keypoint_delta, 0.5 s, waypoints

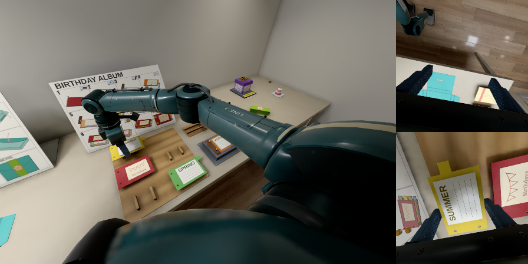R -304 423 353, 1 100 0, 55 0 -84, 85. L -553 237 -277, 0 100 0, -84 0 -54, 110. Base. Head -33 44. Camera 473, 0 69 72, 100 0 0

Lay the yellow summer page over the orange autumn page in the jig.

R606478512503500496498500504 L500500500 B500500500
